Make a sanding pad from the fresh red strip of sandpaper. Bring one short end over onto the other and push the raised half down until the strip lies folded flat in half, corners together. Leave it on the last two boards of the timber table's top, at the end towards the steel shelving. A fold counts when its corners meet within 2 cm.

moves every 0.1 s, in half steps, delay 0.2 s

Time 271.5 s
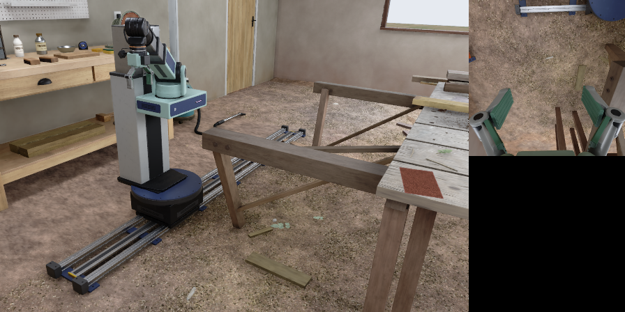C522 R407583624500600499550501586096e407537647

hold
B500497500
B500490500
B500480500
B499469500
B499459500
B500450500
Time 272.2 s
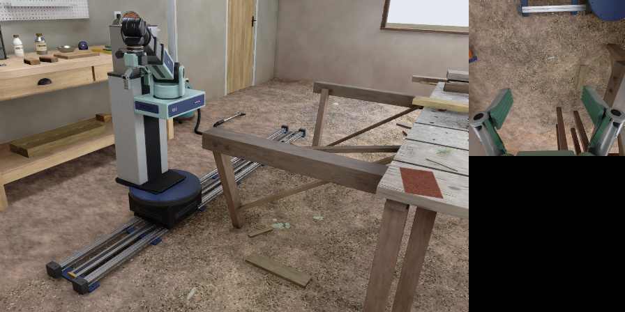C522 R403583618500600499550501586096e403537641

B500443500
B499438500
B499433500
B499430500
B499429500
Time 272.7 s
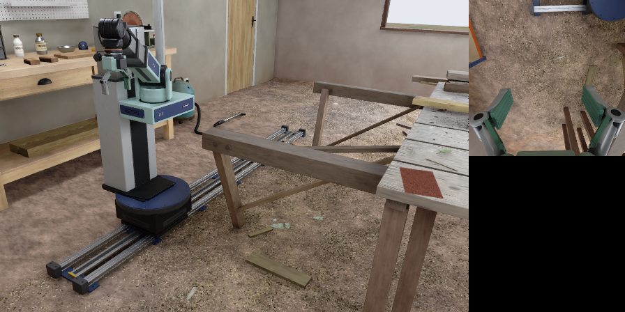C522 R387583592500600499550501586096e388537615

B499430500
B499432500
B499435500
B500441500
B500447500
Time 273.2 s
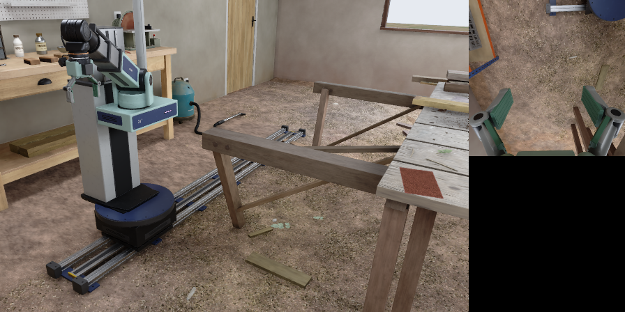C522 R369583561500600499550500586096e369537584

B499455500
B499463500
B500473500
B500484500
hold
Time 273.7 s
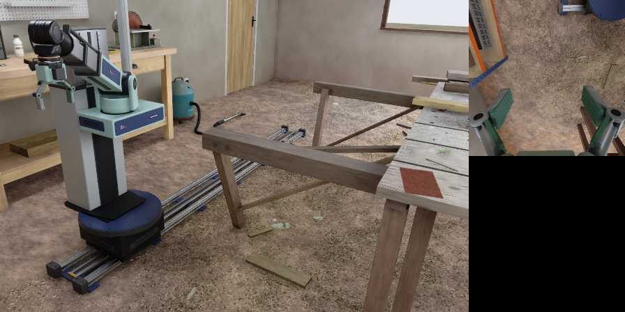C522 R357583542500600500550500586096e358537565

hold
hold
hold
hold
R515504479496492502460
R533508457490484505460
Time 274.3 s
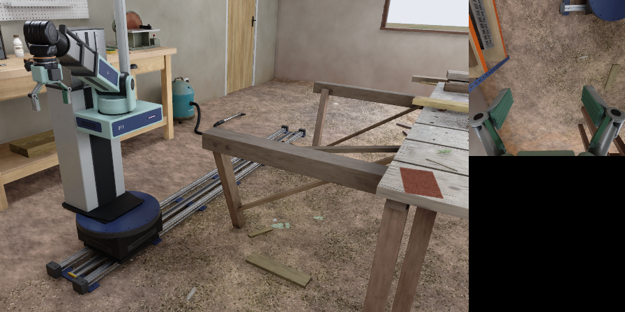C522 R357583541500600499550500586096e357537564

R557514430483472508460
R576516411479464511460
R591518401477460511468
R601518397476456513500
R607518402476456513500
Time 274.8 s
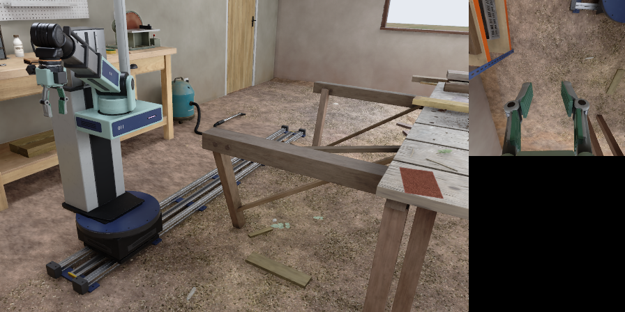C522 R365585530496600491537510592039e368539557

R611516407476456513500
R617514410474456515500
R619514413474456515500
R625514419474456515500
R629512424474456515500
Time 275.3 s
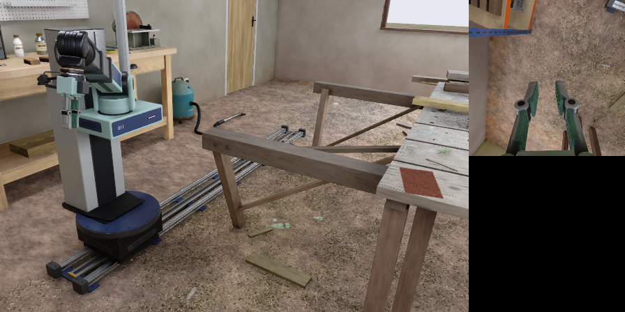C522 R385588512492596474508527596026e388543549

R633512429476456513500
R637512434474456515500
R641510439474456515500
R644510445474456515500
R647510452474456515500
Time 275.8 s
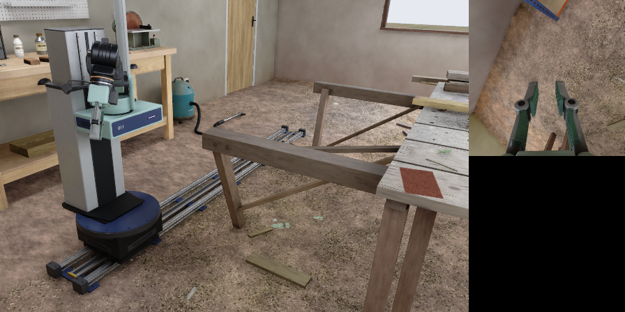C522 R410590497493590457477541588026e409548544

R648508457474456515500
R651510464476456516500
R653508469477456514500
R656506476476458513500
R654508482476458513500
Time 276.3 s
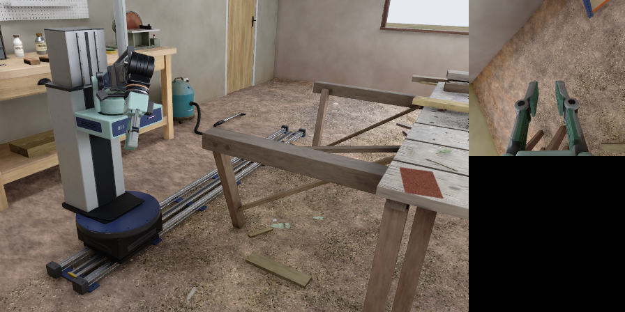C522 R438592488498581441449550570026e431553543

R656508488474458515500
R656506495474458515500
R657506500476460513500
R656506506476460513500
R654506513476462513500
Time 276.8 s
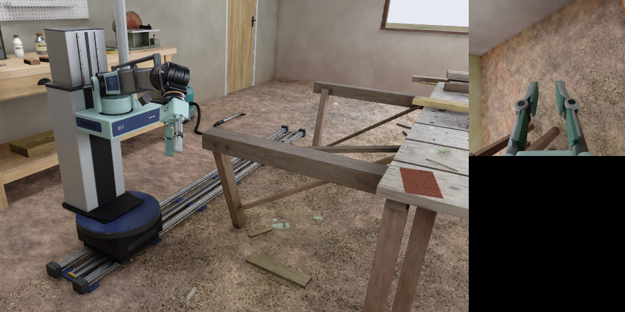C522 R468594485509571430428553544026e452559545

R656506518476462513500
R654508524476462513500
R654508529475462510500
R652508535475462510500
R652508539475464510500
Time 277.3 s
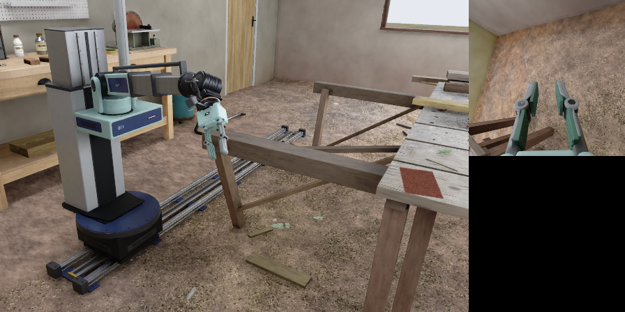C522 R498595487521561423415550516026e472565550

R650508546475464510500
R647506551475464510500
R646508557475464510500
R644510560475466510500
R643510565475466510500
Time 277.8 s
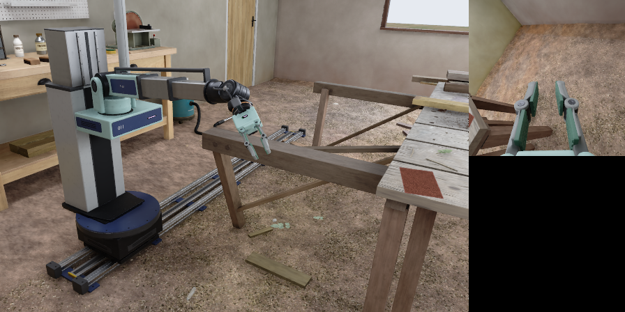C522 R527596495536550421411544487026e490572558

R641508568476466509500
R638510573476466509500
R635512578476466509500
R634512584474466508500
R630510587475468506500
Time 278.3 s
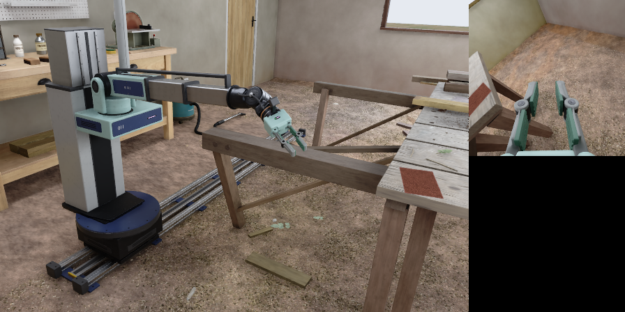C522 R554598507550540423414534461026e507578567

R628512590475468506500
R626514594475468506500
R621514598475468506500
R619512601476468504500
R615514606475468503500
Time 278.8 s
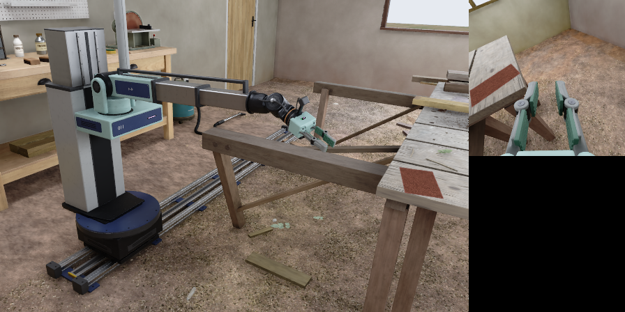C522 R579601524564530430424521439026e523585579

R612516609475470503500
R610518612475470503500
R602516609476472504500
R586512597480476502500
R564510575485480502500
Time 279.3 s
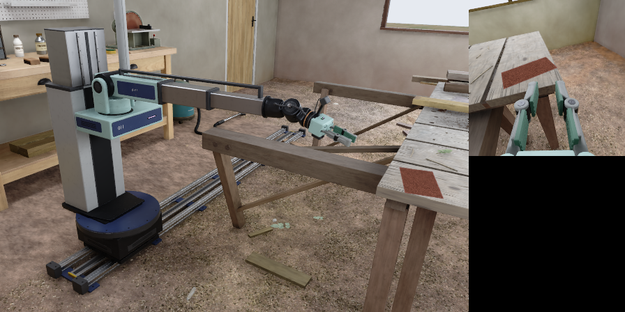C522 R601603544577521440437507423026e536592591

R539508547
hold
R508502510
hold
hold
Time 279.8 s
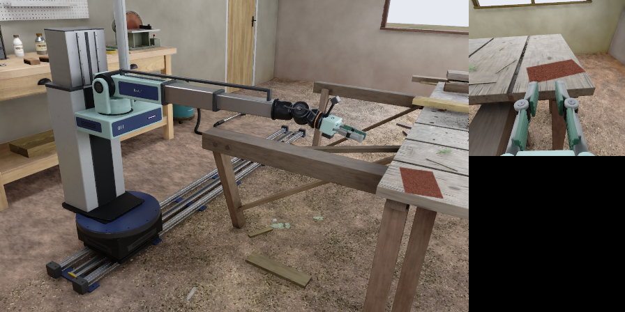C522 R611605556582518446445500416026e541595597

hold
R520508494500498500500
R542516486
R571528476500496500500
R592534469500494500500
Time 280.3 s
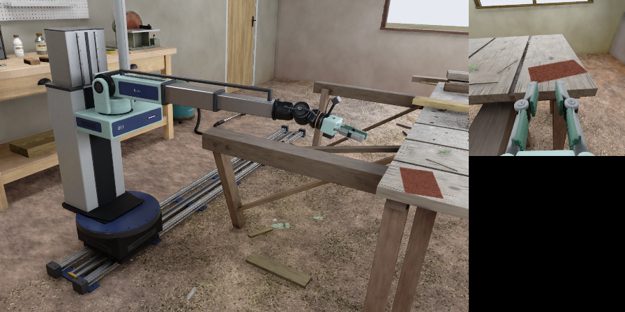C522 R613606555583518447446500416026e544595596

R604538465
R609542464500494500500
R611544465500494500500
R608542465500494500500
R591536471500494500500
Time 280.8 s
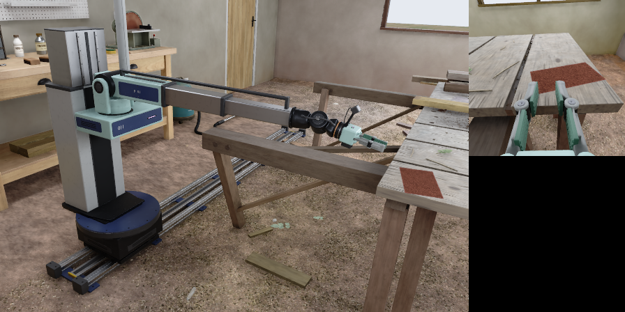C522 R632613549585518450449500414026e561602588

R570526477
R543516487
hold
hold
hold
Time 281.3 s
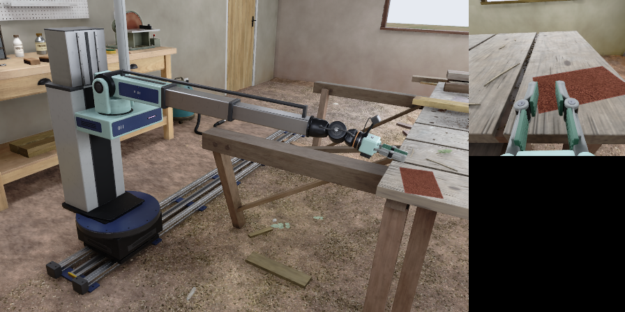C522 R645618544586518452451500413026e574606582

hold
R499510494
R498522492
R498534487
R497540489
R498538492
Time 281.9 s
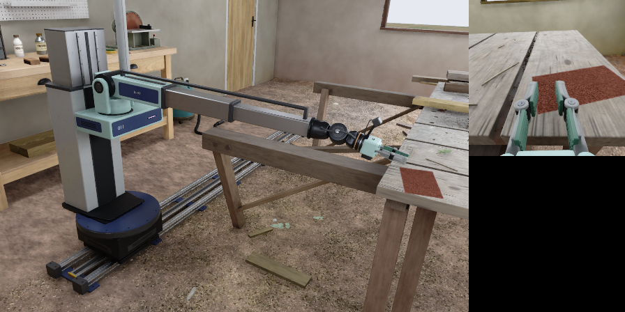C522 R645620543586518452451500413026e574609581

R499532494
R499524497
R499518497
hold
R500510500500500500500
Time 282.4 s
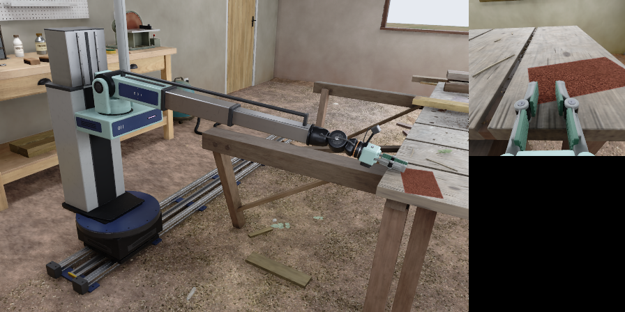C522 R645626542586517452451500413026e574614580

R498510508500502500500
R496510514500506500500
R493510526501512503500
R491510534501516503500
R489510540502520501500
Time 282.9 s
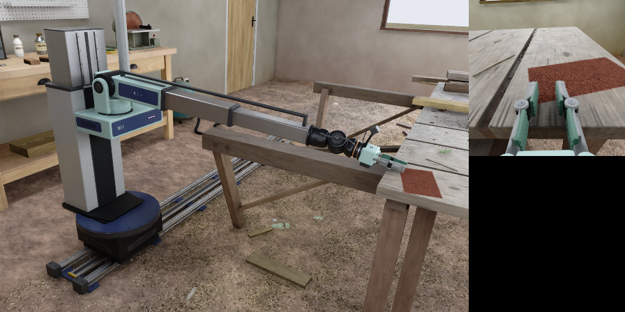C522 R645626544585516450450500414026e574615582

R489508540500520500500
R489508540500520500500
R488508542502520501500
R488508542502520501500
R489508540502520501500
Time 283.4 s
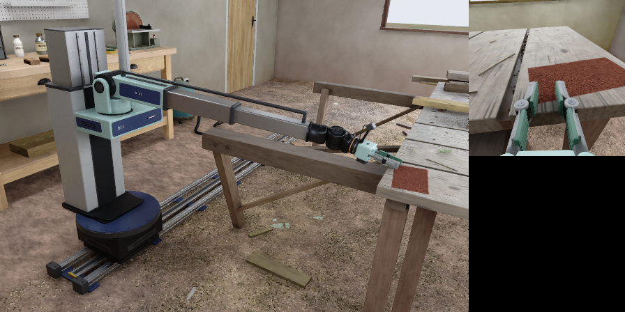C522 R643626551578516440439500420026e575615594

R491510534501518503500
R494510529502514501500
hold
hold
hold
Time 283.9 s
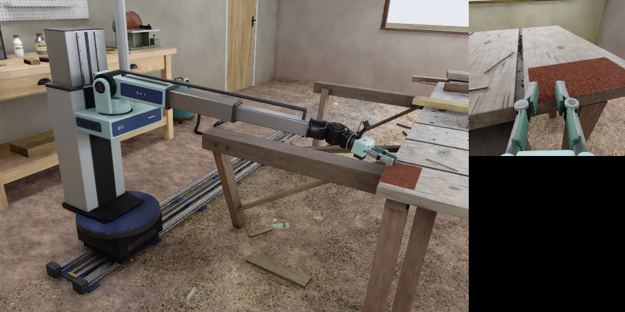C522 R641626557572516432431500427026e577615604

hold
R500500504
R499488502
R500478493501498503500
R497470477501494503500
R497476456500488500500
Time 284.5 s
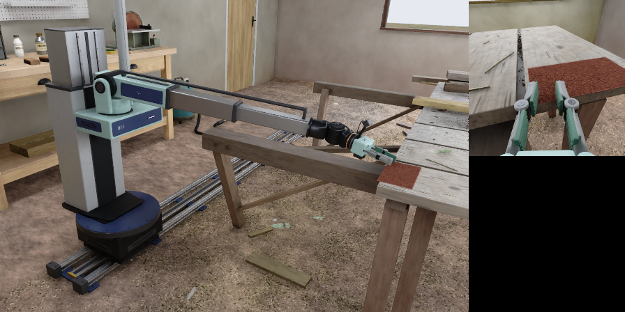C522 R641626557571517432431500428026e577613604

R497486437500482500500
R497496425500480500500
R496500422500478500500
R496502422500478500500
R495504424500480500500
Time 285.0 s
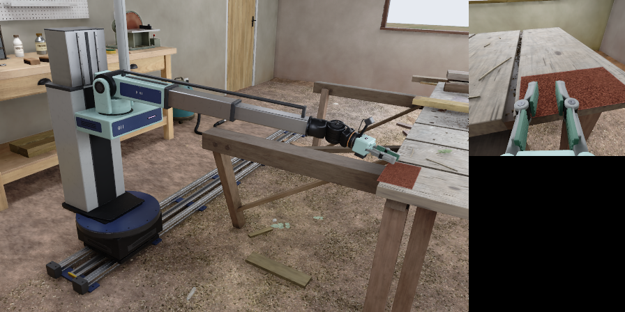C522 R640622548577518438438500422026e573610591

R496512439500484500500
R497520458
R499522478
R499520490
R499514497
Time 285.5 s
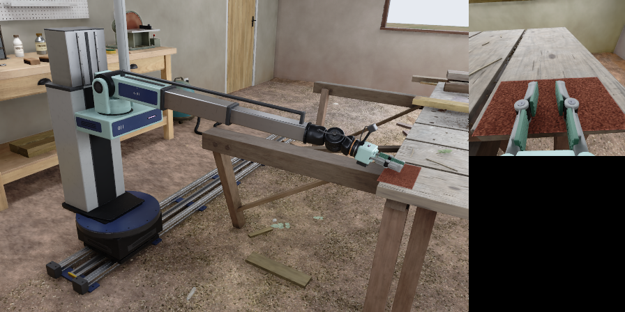C522 R640624536583518447447500416026e570613577

R499508502
R495504504
R489504510
R482504515500500500500
R475504518
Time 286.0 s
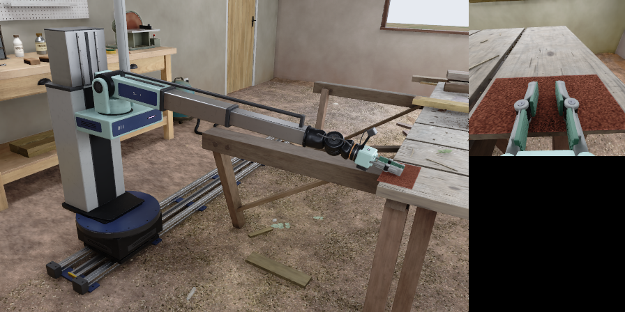C522 R639626535583517448447500415026e569614576

R471504520
R470504522
R474504519
R479504515
hold
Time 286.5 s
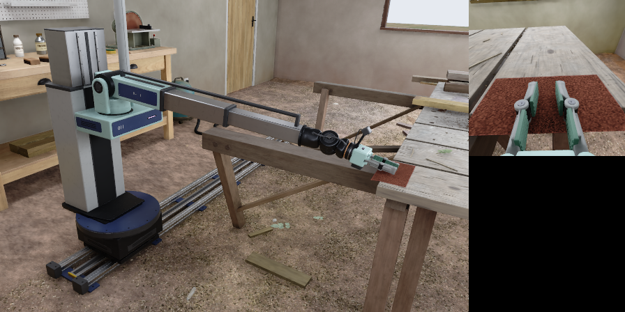C522 R635626539584517448447500415026e564614580

hold
hold
R499504502
hold
hold
R500490500
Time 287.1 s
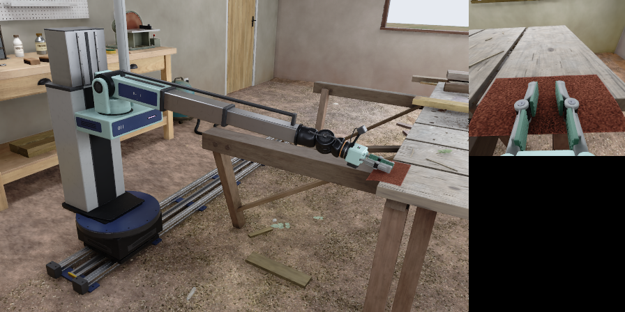C522 R633626540584517448447500415026e563614581

R498478503499502502500
R489464510491502506500
R480456521481502512500
R469464531471502517500
R461474537463502522500
R458484542459504524500
